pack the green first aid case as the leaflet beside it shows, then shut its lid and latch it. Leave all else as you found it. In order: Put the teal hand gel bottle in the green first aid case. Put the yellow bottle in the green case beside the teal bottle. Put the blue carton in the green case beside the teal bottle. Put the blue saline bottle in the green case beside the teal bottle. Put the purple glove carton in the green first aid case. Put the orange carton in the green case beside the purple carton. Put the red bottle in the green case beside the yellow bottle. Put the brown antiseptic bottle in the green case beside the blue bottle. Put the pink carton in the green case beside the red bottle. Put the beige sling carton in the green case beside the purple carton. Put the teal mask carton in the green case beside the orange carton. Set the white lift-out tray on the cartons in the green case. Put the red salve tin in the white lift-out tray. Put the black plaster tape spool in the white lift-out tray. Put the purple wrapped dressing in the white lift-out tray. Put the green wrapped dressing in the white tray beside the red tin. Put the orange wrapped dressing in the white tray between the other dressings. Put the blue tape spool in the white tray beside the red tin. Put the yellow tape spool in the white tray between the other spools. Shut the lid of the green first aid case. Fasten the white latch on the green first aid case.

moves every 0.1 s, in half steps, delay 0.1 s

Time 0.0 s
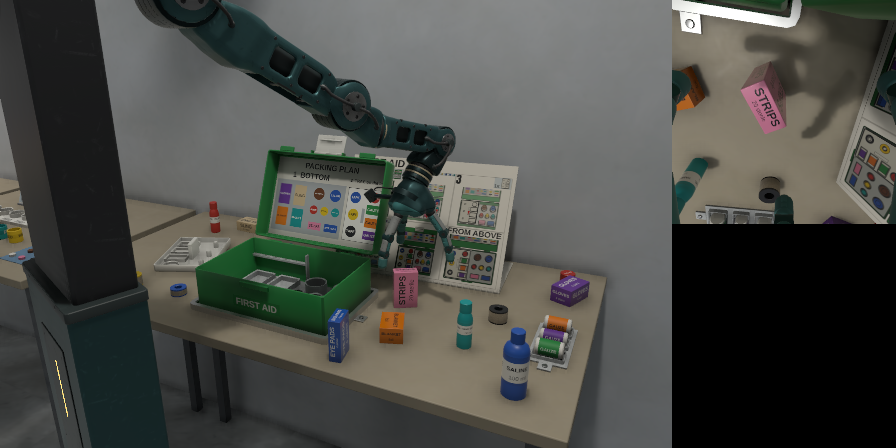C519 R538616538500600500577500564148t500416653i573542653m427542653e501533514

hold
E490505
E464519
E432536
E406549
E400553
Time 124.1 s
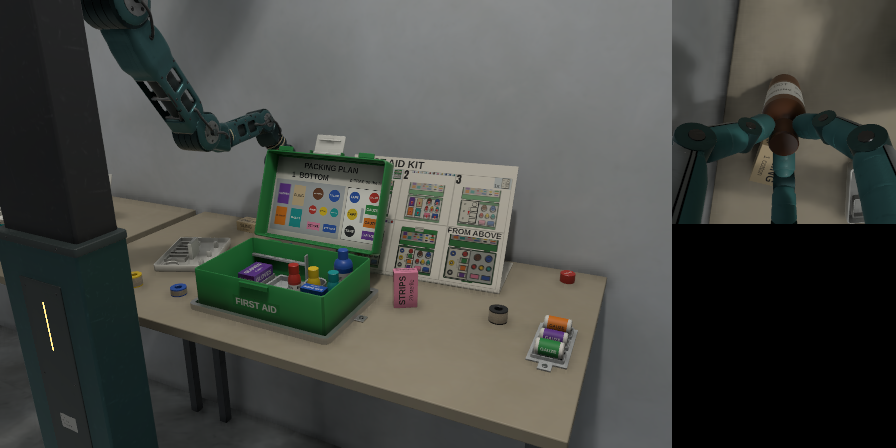C519 R458618654500600500432500427018t500483652i515508652m485509652e418555582

R500482500
R500462498
R494444491
R486438478498502500500t500508496i489494494
R469434453498506500500t500509496i487493494m514492493
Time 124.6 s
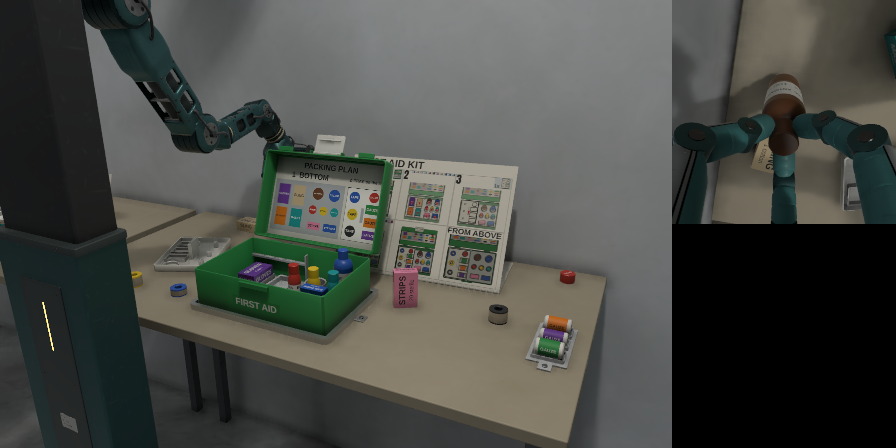C519 R457608652500600500432500427018t500483652i515508652m485509652e417556580

R456434429498510500500t500511495i486492492m515491492
R448440408498514500500i485491492m516491491
R447444398500514500500
R448450394500508498500
R453454389
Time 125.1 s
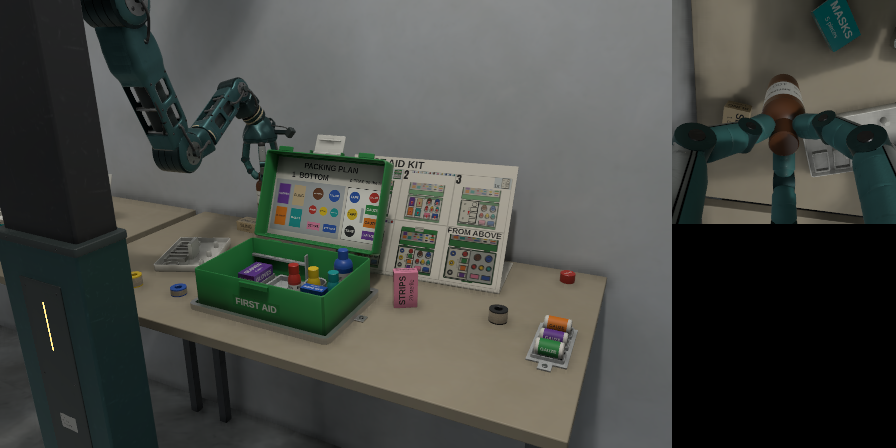C519 R444593630501600501425501434017t500483651i514508652m485509652e408566564

R461460385496496499500
R468464382
R484472377497510507500
R499478374498532513500
R522486378496550513500
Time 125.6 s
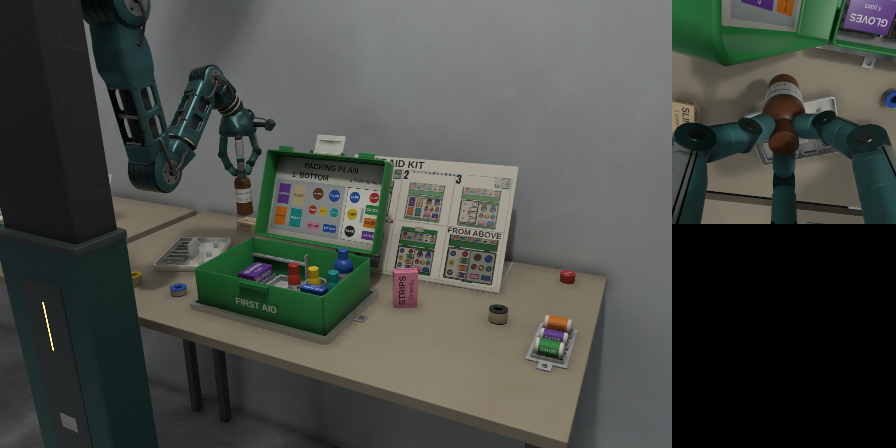C519 R438584599498600500420498440017t500483651i514508652m485509652e401570545

R542492387493558507500
R555496402494564499500
R560500420495568495500
R565502433497570492500
R566504441499570492500
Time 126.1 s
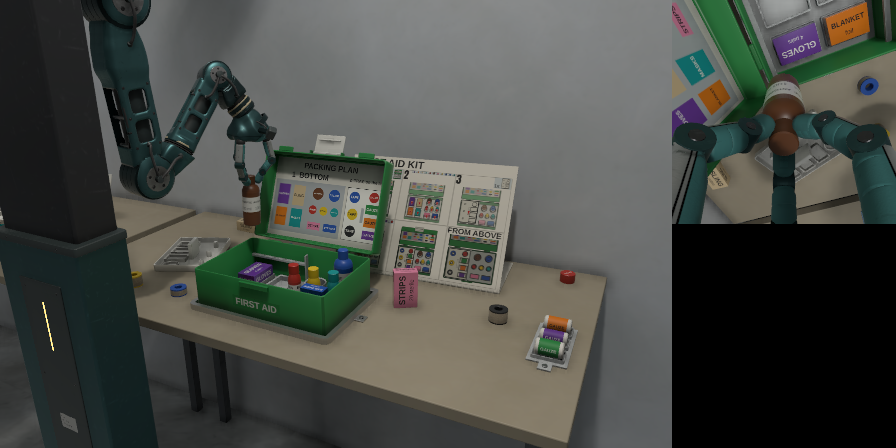C519 R452583574497600500400497499017t500483651i514508652m485509652e400570541

R569504445501570494500
R571506444499570494500
R573508446499570496500
R574510448499570496500
R576512449500568498500
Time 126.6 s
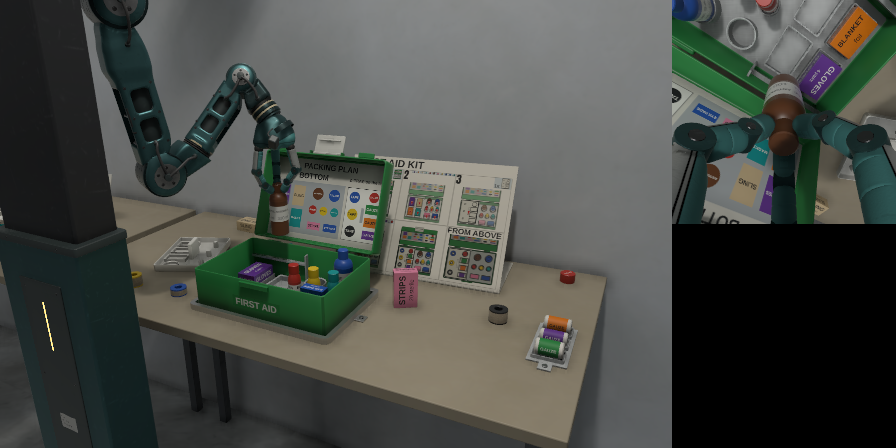C519 R468585561501600502415500552017t500483651i514508652m485509652e409569544

R576516449498566498500
R569522455498556500500
R554530464498546500500
R533546480500528500500
R513560492
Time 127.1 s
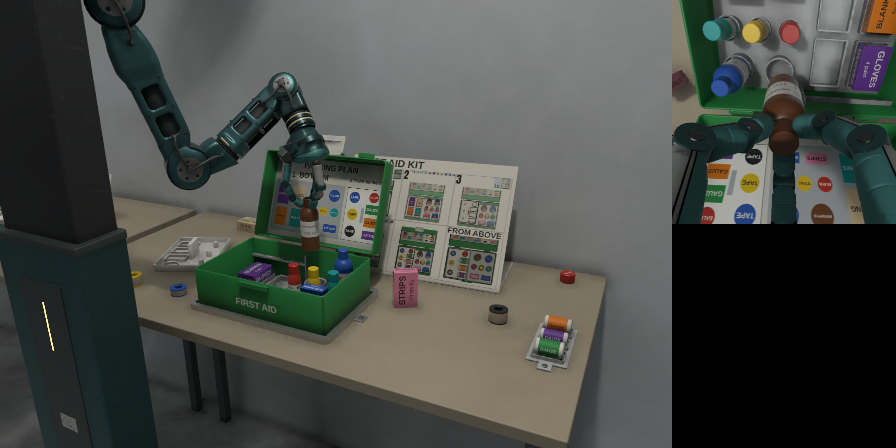C519 R484592551501600501446500584017t500483651i514508652m485509652e420567546

R500564498
R498558500
R500548502500500498500
R500536502
R500520500
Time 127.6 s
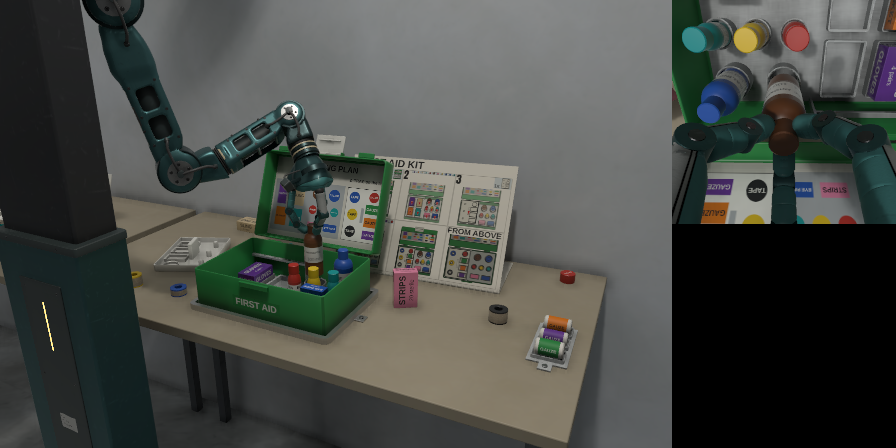C519 R484606551501600501447500585017t500483651i514508652m485509652e415568544

hold
hold
hold
hold
R502512500500500502500
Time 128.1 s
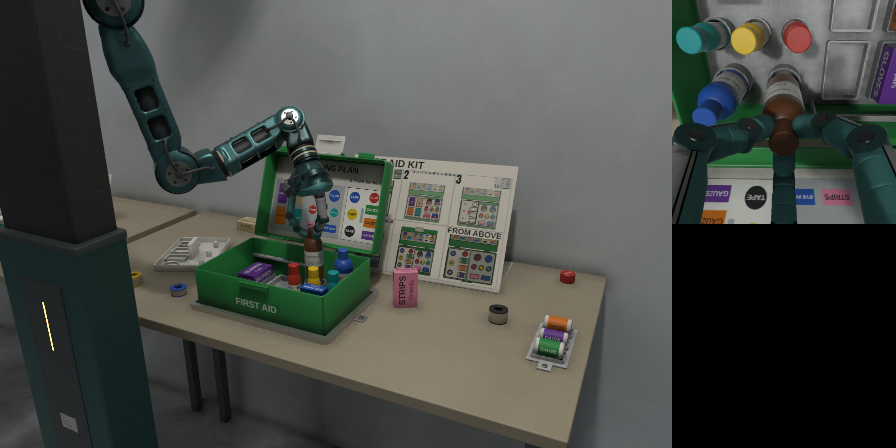C519 R484607551501600501447500585017t500483651i514508652m485509652e415568544

R502526502
R502532502500500502500
R500528500
R500522498
R500518500
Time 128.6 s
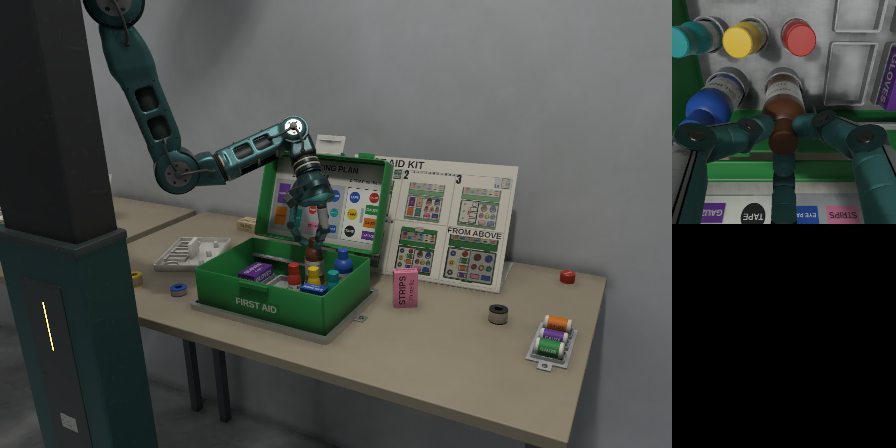C519 R485615551500600501447499585017t500483651i514508652m485509652e414568544

R500516500
R500512500
R500506500
hold
hold
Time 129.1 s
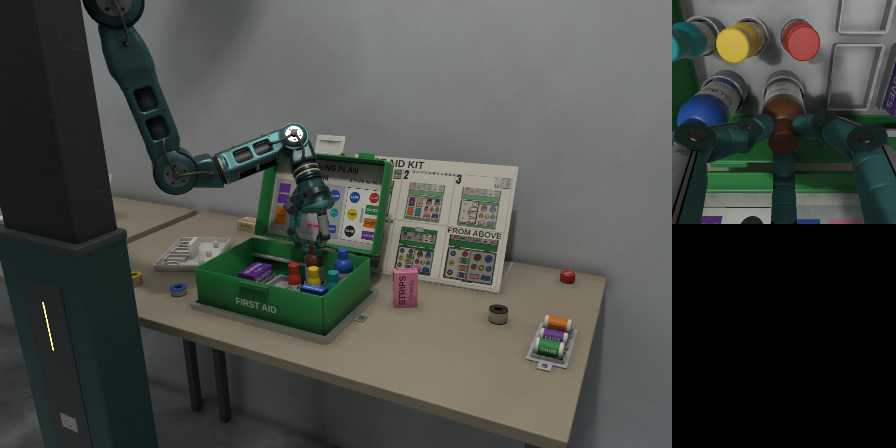C519 R485617551500600501447499585020t500482652i516509653m484509653e414569544

Rt500506497i492496496m508495496
Rt500501500i499500500m501500500
Rt500499500i501500500m499500500
Rt500498500i501501500m499501500
Rt500498500i502501500m498501500
Rt500497500i502501500
Rm498501500
Ri502501500m498501500
Rt500499500i502501500
Rt500499500i502501500
hold
hold
Rm499500500
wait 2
R500482500t500494501i505503500m495503500
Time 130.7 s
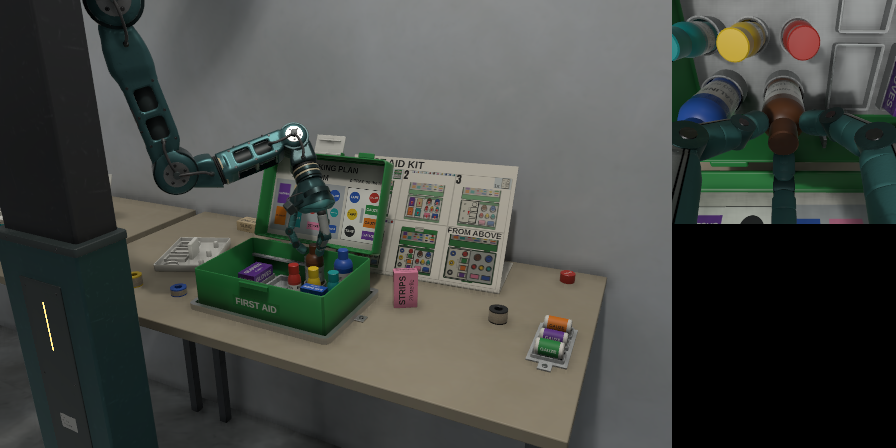C519 R485617551500600501447499585029t500477652i520511653m480511653e414569544

R502464500t500492501i506504500m494504500
R511452496500502498500
R524452489500504498500t500497500
R553460476501506496500
R581472465501508494500
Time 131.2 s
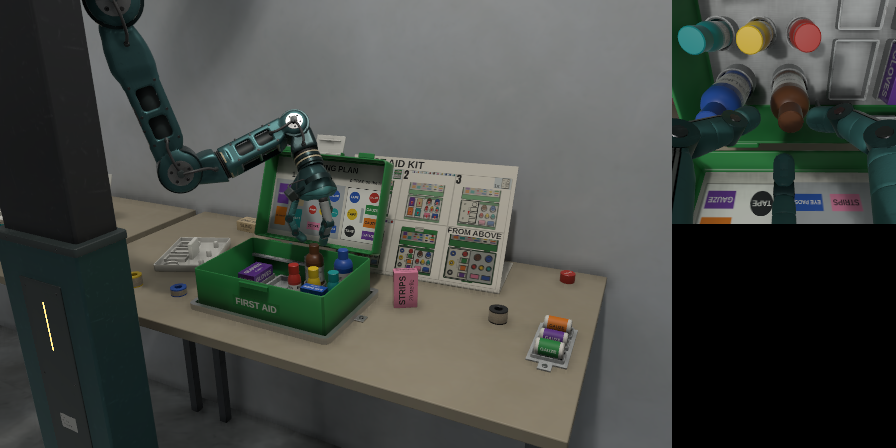C519 R488607549501600501448500586043t500470653i526515653m474515653e420567544

R604484458502508491500
R616494456502504489500
R620506458500498488500
R617518462498492488500
R603528473496488491500
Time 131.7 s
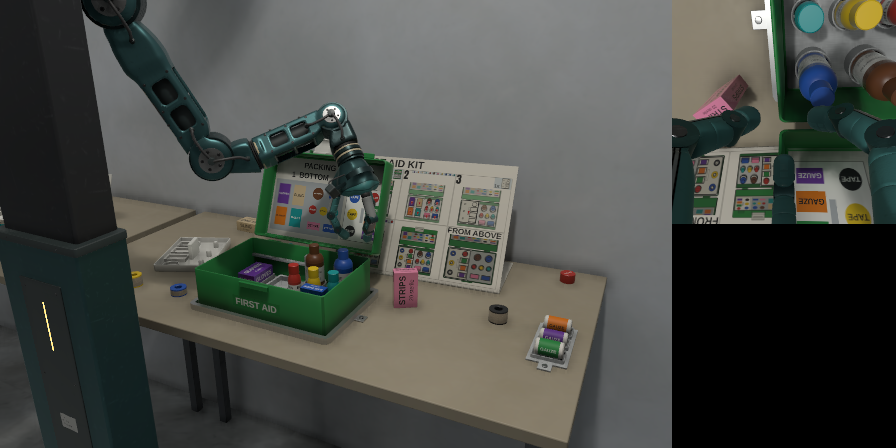C519 R516605539509600502451503587043t500470653i526515653m474515653e440558543

R580536481496488491500
R547538491
R520536496
R504524499500498498500
hold
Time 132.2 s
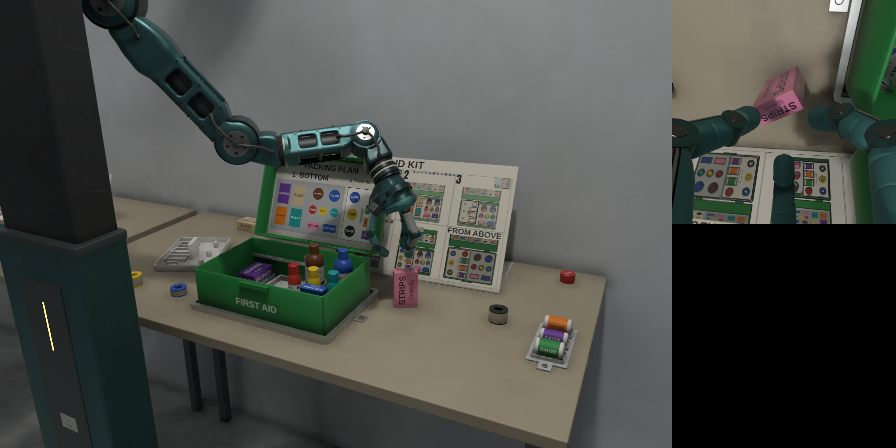C519 R531614535513599501445507584043t500470653i526515653m474515653e448553543

hold
hold
R502518500500502498500
R503536495500504498500
R501544496
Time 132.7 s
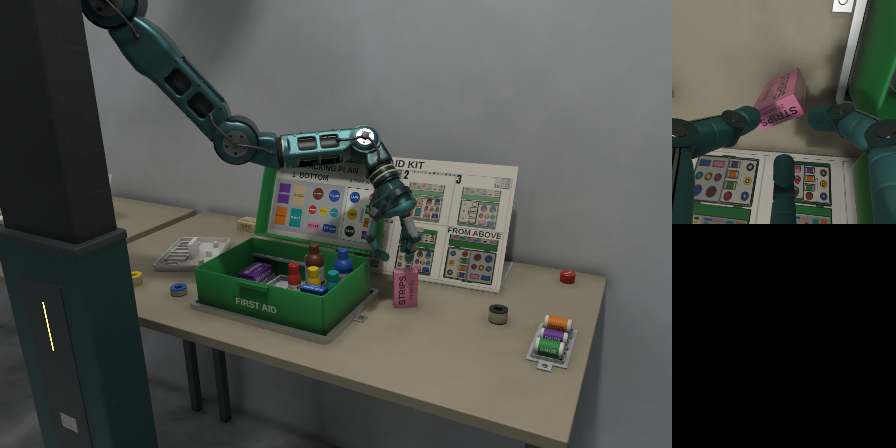C519 R531617535514599501446507584043t500470653i526515653m474515653e449553543

R502540498
R500534500
R500524500
R500512500
hold
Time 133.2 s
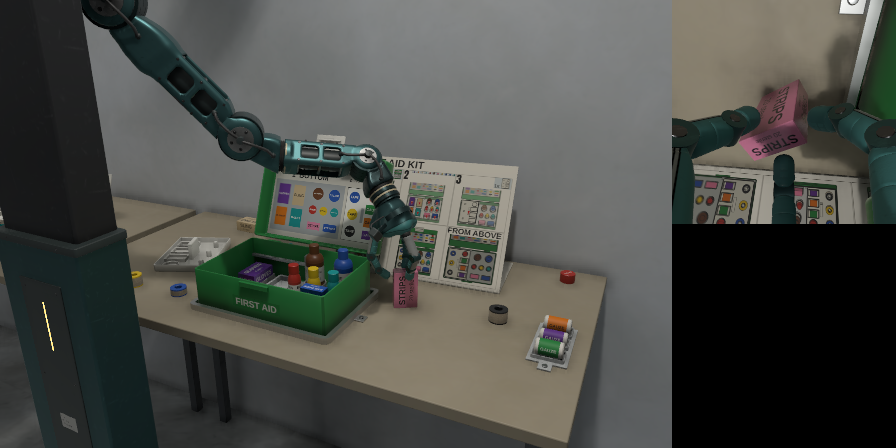C519 R532625534514599501447507584043t500470653i526515653m474515653e451551543

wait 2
Rt500506500i495497500m505497500
hold
Rt500506500
Rt500506500i495497500m505497500
Rt500506500i495497500m505497500
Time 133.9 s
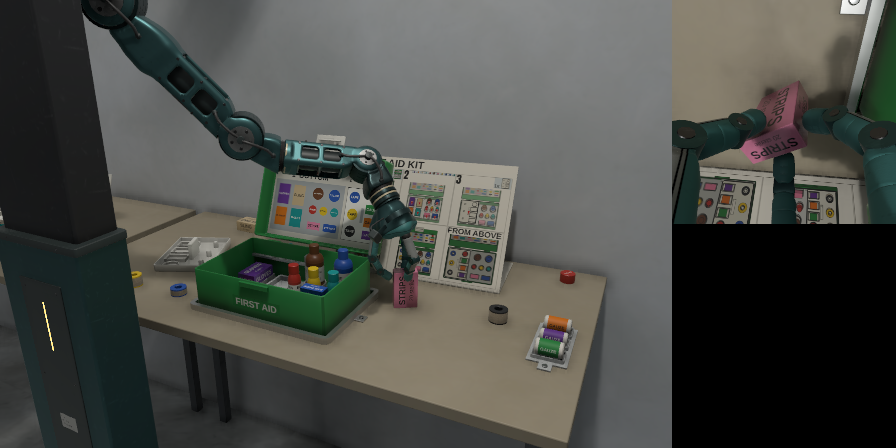C519 R532625534514599501447507584032t500476653i521512653m479512653e451551543

Rt500506500m505497500
Rt500502499i498499499m503498499
Rt500505497i494496496m507496496
Rt500508496i489494495m511494494
Rt500510496i488493495m512493494
Rt500509496i489494495
